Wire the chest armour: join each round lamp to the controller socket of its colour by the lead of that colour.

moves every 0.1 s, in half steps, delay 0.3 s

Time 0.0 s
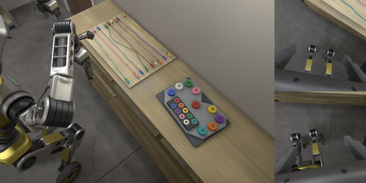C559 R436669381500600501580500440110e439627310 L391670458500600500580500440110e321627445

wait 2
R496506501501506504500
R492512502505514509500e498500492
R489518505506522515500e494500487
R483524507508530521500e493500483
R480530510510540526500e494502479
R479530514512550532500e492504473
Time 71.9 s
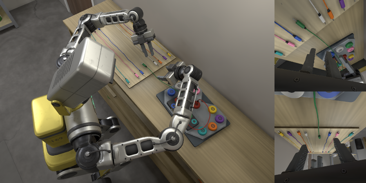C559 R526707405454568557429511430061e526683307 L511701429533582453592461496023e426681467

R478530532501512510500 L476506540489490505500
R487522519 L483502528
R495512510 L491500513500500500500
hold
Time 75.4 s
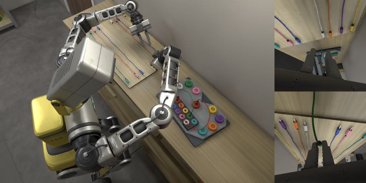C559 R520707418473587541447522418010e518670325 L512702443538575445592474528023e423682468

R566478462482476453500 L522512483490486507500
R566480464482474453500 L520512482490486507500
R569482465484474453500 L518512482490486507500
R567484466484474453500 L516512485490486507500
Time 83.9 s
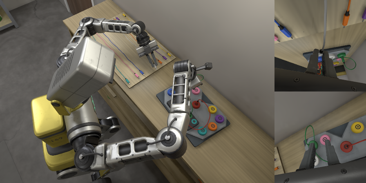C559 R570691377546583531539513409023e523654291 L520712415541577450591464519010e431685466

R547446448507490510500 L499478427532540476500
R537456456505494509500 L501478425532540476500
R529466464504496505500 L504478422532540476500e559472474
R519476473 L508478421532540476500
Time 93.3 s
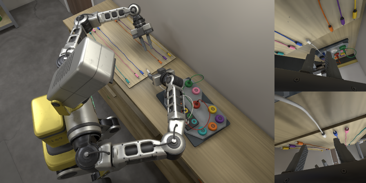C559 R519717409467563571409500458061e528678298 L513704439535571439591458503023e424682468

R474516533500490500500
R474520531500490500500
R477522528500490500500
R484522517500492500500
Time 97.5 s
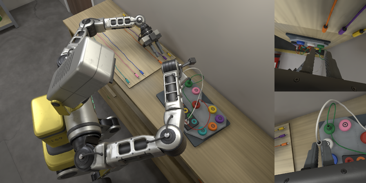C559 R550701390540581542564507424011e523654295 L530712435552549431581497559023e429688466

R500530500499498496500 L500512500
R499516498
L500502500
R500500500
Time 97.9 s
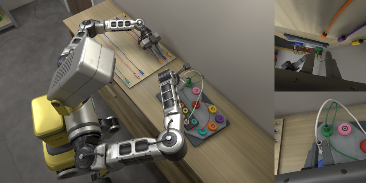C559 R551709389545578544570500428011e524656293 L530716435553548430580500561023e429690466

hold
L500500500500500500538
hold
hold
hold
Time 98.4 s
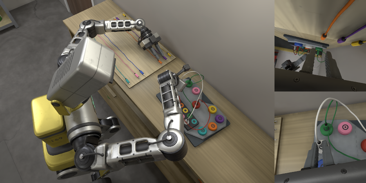C559 R551710389545578544570500428011e524656293 L530716435553548430580500561031e429690466

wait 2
R500504500 L500508500500500500462
R501510502 L501516502
R499514502 L501522502
R498514501 L500524500
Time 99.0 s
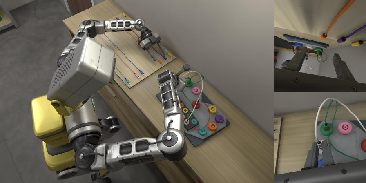C559 R551710389545578544570500428011e524656293 L530716435553548430580499561061e429690466

R500512500 L500524500500498500500e498500501
R502510499 L500524500
R500508500 L500520500
R500508500 L500516500
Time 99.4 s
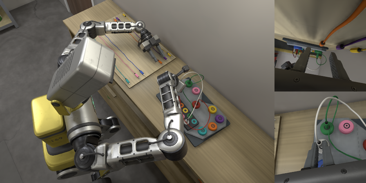C559 R551713389545578544570500428011e525658294 L530721435554548430579500561023e429691466

R500514500 L500510500
R500522500
R500530500 L501504502
R500526500 L501502502498500501476
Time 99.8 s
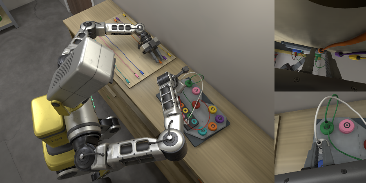C559 R551713389546577544570500428011e525658294 L530724435554548431579499561023e429692466

R500530500
R500532500
R500530500
hold
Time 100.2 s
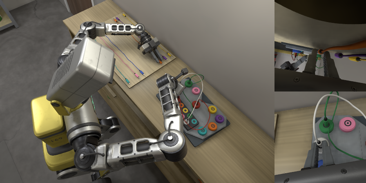C559 R551717389546576545570500428011e525660294 L530725435554547430579500561010e429693466

hold
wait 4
L505504503
hold
hold
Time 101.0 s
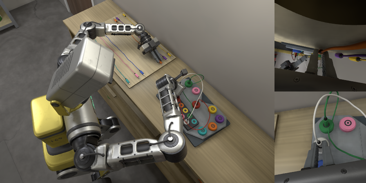C559 R551717389547576545570500428010e526661294 L530725435554547430579500561010e429693466

hold
R500514500
R500502500
R500498500
hold
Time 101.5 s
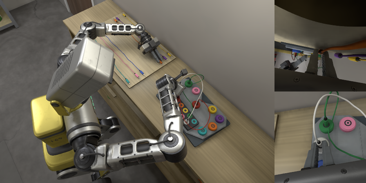C559 R551717389547576545570500428010e526661294 L530725435554547430579500561010e429693466

hold
R500498500500500500510
R500498500500500500508
hold
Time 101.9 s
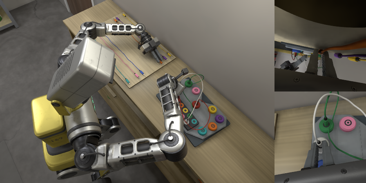C559 R551717389545578544570500428010e525660294 L530725435554547430579500561010e429693466

hold
R497494497 L501494496
R490480488e495480489 L499478488502502499500
R486462475501500502500 L496460474509508495500
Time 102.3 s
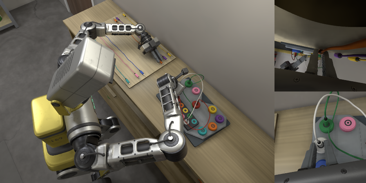C559 R551716389545578544570500428018e525660294 L530725435554547430579500561010e429693466

R489446462502500506500 L495452456518516490500
R510436449502504514500 L497452434527522484500
R542434438502506520500 L498452415534528480500
R565440431503506524505 L496454403539532478500
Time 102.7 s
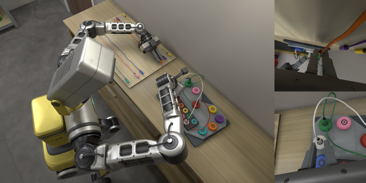C559 R549709384544578544570501428018e524656288 L530718430551550430582493556010e429690466

R577444427505508526500 L497456397541534477500
R579448429505508526500e497506468 L498460394541532477500
R579450429504508526500e497500484 L502464393542532479500
R575450430504508526500 L503466389544530481500
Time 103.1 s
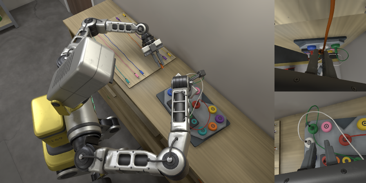C559 R561696370533583544565515425023e523656276 L529708410545561435589467531010e435684465

R571454435505506524500 L504468386544530481500e583438457
R562462442504506520500 L508468385545528483500e587430443
R552470449502506514500 L510470385545528484500
R540478459500504508500 L514474383545528484500
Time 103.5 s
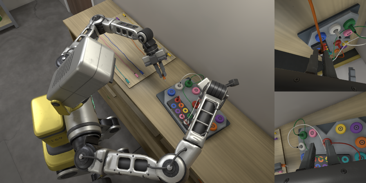C559 R577685355518587546556529423023e523656275 L530700386542574447586449496010e451674459

R527484471 L518476384546526486500
R516492483 L522478385545526489500
R506496492500500500500 L528482383545528491500
L538490395546528493500
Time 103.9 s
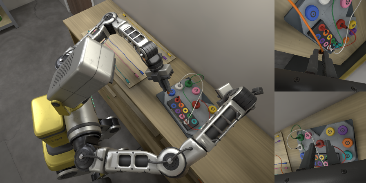C559 R585680346512588547552534422023e524656280 L533695361542585467576448461010e470659439

L554498413546528495500
L558510464546528495500
L548522536546530495500
L534530586545530497500
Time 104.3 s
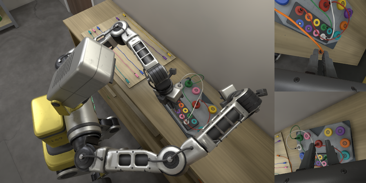C559 R586679345512588547552534422023e524656281 L541692339541590489562463431010e482650408

L524538595542530500500
L514548575535524500500
L508554556525516501500
L504550534515510500500
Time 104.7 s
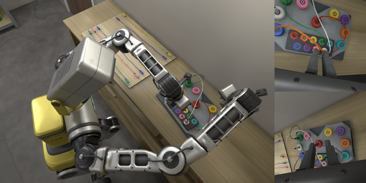C559 R586679345512588547552534422023e524656281 L549698352543590510544488411010e483651405

L501538518
L500524506
L501510502
hold
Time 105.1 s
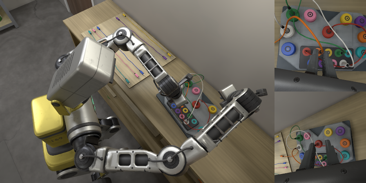C559 R586679345512588547552534422023e524656281 L550708360545588517536500407010e483654409

L500500500
hold
hold
hold
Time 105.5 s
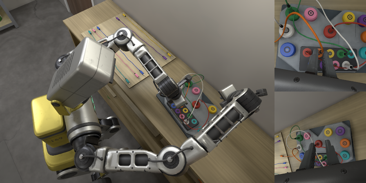C559 R586679345512588547552534422023e524656281 L550709361545588517536500407010e484655410

L498498499
hold
hold
hold
L500506500
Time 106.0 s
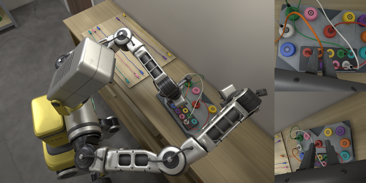C559 R586679345512588547552534422023e524656281 L550709360545588517536500407010e484655410

L498510501
L498512501
L500512500
L500512500
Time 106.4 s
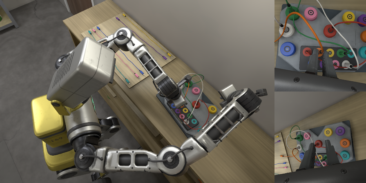C559 R586679345512588547552534422023e524656281 L550710360545588517536500407010e484655410

L499510498
L500508500
L500508500
L500512500
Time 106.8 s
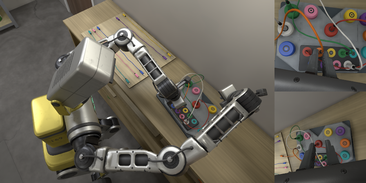C559 R586679345512588547552534422023e524656281 L550712361545588517536500407010e484656410

L500520500
L500524500501500502500
L500526500
L500530500
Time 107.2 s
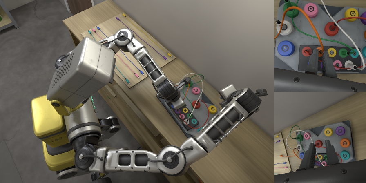C559 R586679345513588547552534422023e524656281 L550714360545588517536500407010e484657410

L500536500
L500532500
hold
R504504501
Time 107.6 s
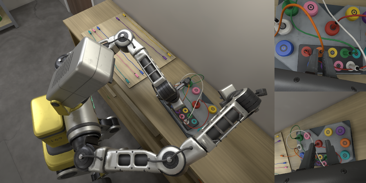C559 R586679345513588547552534422023e524656280 L550716360546587518536500407011e485658410

hold
L500526500
L500514500
L500502500
L500498500
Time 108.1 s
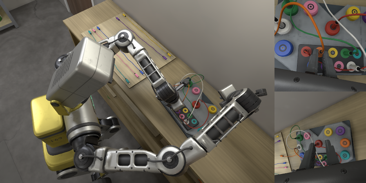C559 R586679345513588547552534422023e524656281 L550716360546587518536500407010e485658410

hold
hold
hold
R500500500500500500538 L500498500500500500510
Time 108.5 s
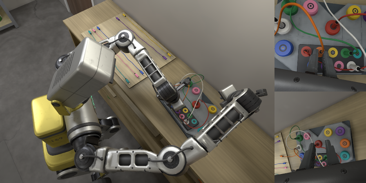C559 R586679345512588547552534422023e524656281 L550716360544588517536500407010e485658410

L500498500500500500509
hold
hold
R499502502 L498498501
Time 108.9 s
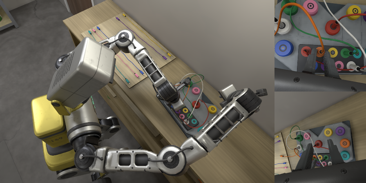C559 R586679345513588547552534422062e524656281 L550716360544588517536500407019e485658410

R489506514501502502500 L491484498
R477510528499504504500 L485466500498498501500
R467514543500512515500 L480446510494494500500
R460520554501520525500e503500524 L477436528486486502500
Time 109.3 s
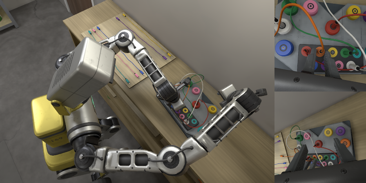C559 R585680346512588547551535421061e524656280 L549715360544588517536500407019e484657410

R450526565500528535500e502498535 L481440562474474505500
R444526571500534542500e502502541 L487454591464466506504
R441528574500536544500e501506539 L486470608461462507500
R437528571500536544500 L482482610461460507500e443514598
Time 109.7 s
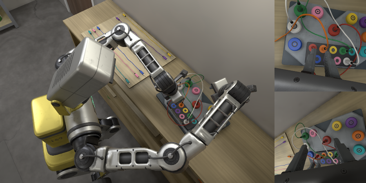C559 R577684357504589546533542416061e524656285 L545702367541590512546491412019e480652419

R433528570502536543500 L478490611461460507500e438520593
R431528570502538543500 L477494611461460507500e434528588
R429530571502538543500 L474500610459460508500e433532578
R427530572502538541500 L474502608461462507500
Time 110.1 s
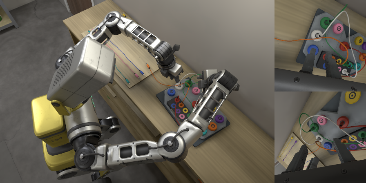C559 R563690373488587547495547412061e525658293 L541697390535593496570471435023e468655440

R428530573502540541500 L474506608461462507500
R428530573502540543500 L473506606461460507500
R426532574504540543500 L472510604461460507500
R427532576506540540500e503520516 L472514602461460507500
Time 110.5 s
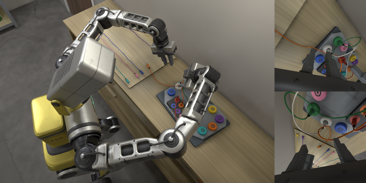C559 R548696388476581554457541419061e526661296 L536698414534591478586460468023e453662456

R427534578506540540500e500516523 L474518602461460507500
R428536580504538541500e498520530 L475520599461462507500
R435538578505536538500e497522532 L475520593462464507500
R442538571504534536500e496520535 L477518586466466506500
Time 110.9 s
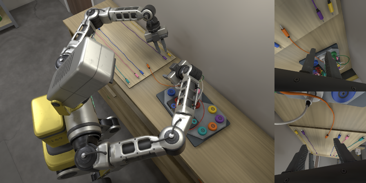C559 R532703405470571564425525438061e526666301 L530700436538584462592462508023e438670464

R454538562505528530500e494518535 L480516573473472506500
R465536550504520520500 L485512561480480504500
R479530535503512510500 L488508545488488503500
R490520522501504504500 L493504531496496501500
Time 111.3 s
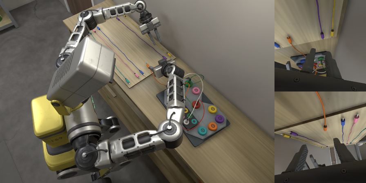C559 R519711420470561574409504459061e525670309 L525704454545575452588472539023e430675466

R498512509 L496502514
R499506502500500500500 L499500504
hold
hold
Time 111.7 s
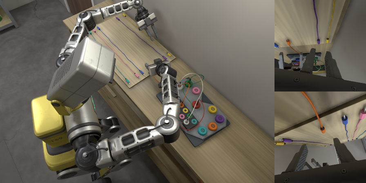C559 R516716426471559576407500464061e524673313 L523705462547573450586475545023e429677467

R494504502500500500462
R489510505500498500500
R484516509
R484518509500498500500
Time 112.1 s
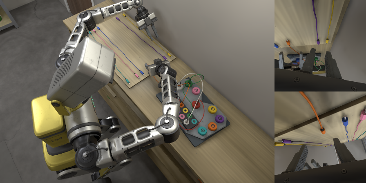C559 R516717426471558576407500464060e524673313 L523705462547573450586475545023e429677467

R485522506500498500500
R489524505500498500500
R494522502500498500500
R498516501
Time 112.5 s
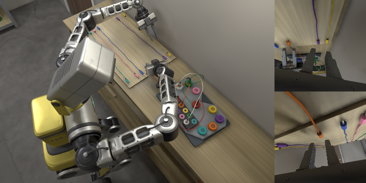C559 R512721428470558575407500463023e523675315 L523705462547573450586475544023e429677467

R500510500
R500506500
hold
hold
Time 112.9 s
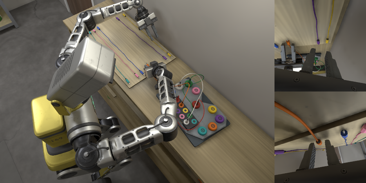C559 R511724428469558575408500462023e523678316 L523705462547573450586475544023e429677467

R502500499500500500476
hold
hold
hold
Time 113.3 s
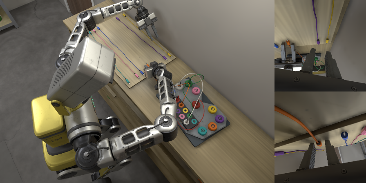C559 R511725428469558575408500462016e523678316 L523705462547573450586475544023e429677467

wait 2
R501482498499498498500 L505498496
R505464490499498496500 L511496495
R515450473495492489500 L516490491498498501500
R526446453489484478500 L520486490498496499500
